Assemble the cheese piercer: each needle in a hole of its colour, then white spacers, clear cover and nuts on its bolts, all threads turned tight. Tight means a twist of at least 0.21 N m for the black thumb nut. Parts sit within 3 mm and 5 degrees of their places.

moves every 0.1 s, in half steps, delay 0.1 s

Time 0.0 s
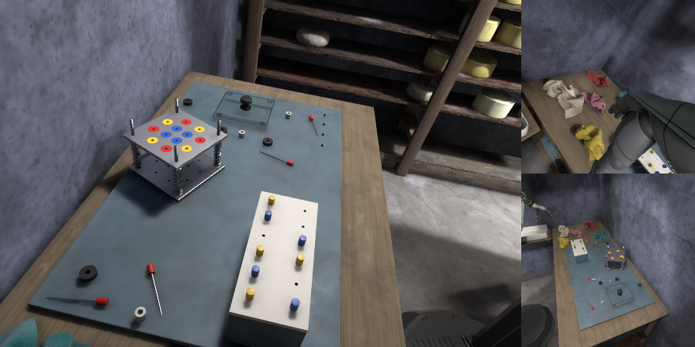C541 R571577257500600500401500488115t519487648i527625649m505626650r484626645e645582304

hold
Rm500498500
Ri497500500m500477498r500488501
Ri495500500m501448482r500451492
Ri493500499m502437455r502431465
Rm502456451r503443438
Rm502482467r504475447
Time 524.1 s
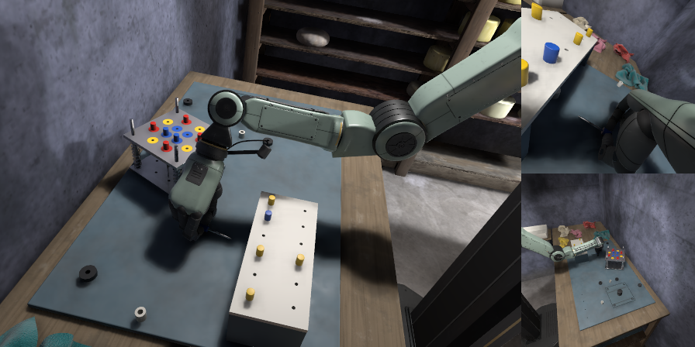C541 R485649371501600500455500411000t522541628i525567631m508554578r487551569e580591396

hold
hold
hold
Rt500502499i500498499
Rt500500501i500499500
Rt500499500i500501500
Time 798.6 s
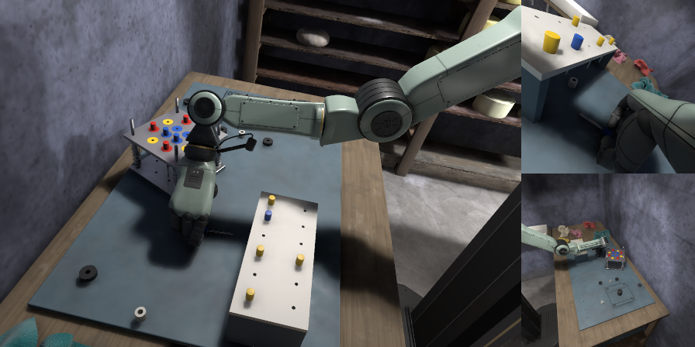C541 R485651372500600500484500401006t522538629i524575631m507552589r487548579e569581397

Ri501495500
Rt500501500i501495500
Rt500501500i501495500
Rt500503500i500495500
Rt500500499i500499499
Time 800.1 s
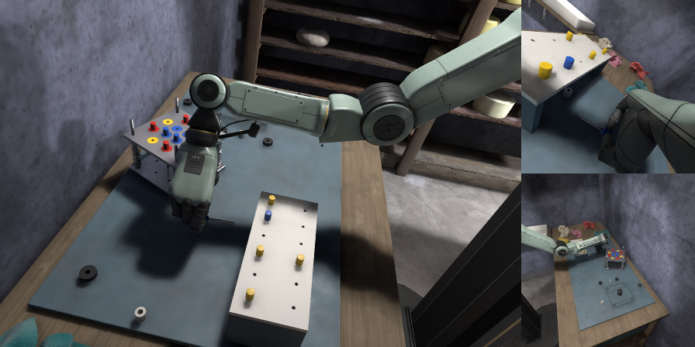C541 R485641371500600500482500402000t522541629i525567631m508552579r487550571e571583397

R500534497m500501499r500501498
R500532500
R500526500
R500522500
R500512500
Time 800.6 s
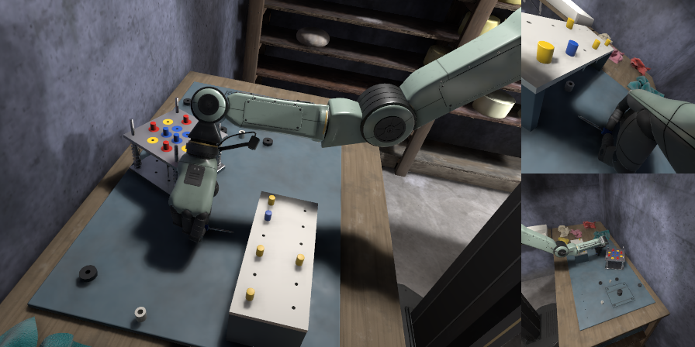C541 R485650371500600500480500402000t522541629i525567631m508553578r487551569e571584396

hold
hold
R500490500
R500480500
R500476500
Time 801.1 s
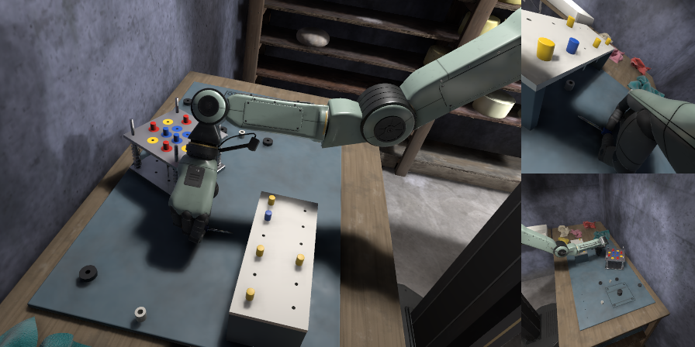C541 R485649371500600500480500402000t522541629i525567631m508553578r487551569e571584396

R501476502502502499500
R502476503504506495500
R505476504504512489500
R508478507506520485500
R511482512511526482500
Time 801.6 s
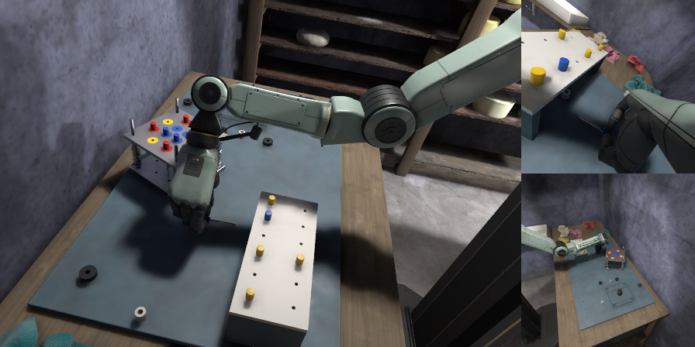C541 R486642372505600503473504404000t522541629i525567631m508553578r487551569e572584396

R516486515512528479500
R516490518511530482500
R517492520512530483500
R518494521512530483500
R520496523512530483500
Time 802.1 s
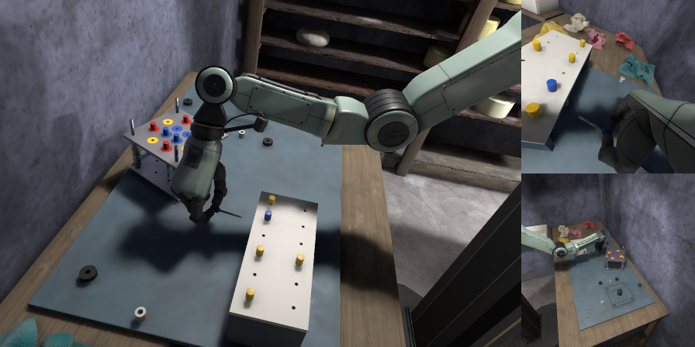C541 R491639377525596509450521416000t522541629i525567631m508553578r487551569e573586395

R522496523512530483500
R521496522512532486500
R520498523512532486500
R521498524513532488500
R521498524513532488500
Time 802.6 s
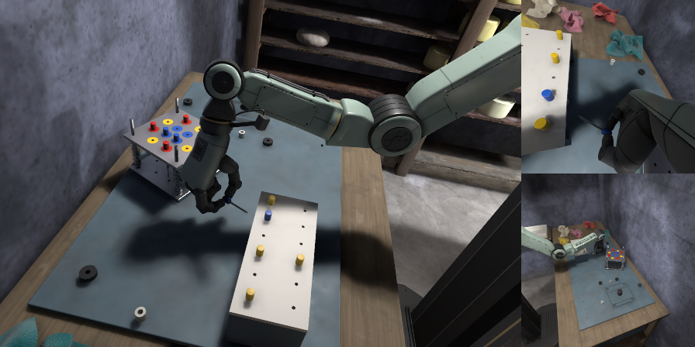C541 R498638384541591510431538438000t522541629i525567631m508553578r487551569e576588396

R520498523512532489500
R518498524513532490500
R518498524514532492500
R518498524514534492500
R518498524512534493500
